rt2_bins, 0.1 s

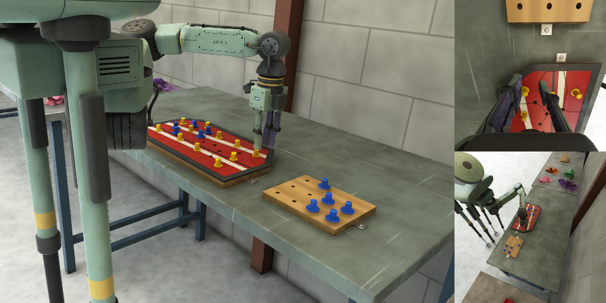R 614 -40 80, 0 1 -100, -100 1 0, 32. Base. Camera -132 -711 446, 63 68 -37, 75 -66 6

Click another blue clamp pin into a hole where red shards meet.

0 130 109 128 128 128 128 186 128 128 128
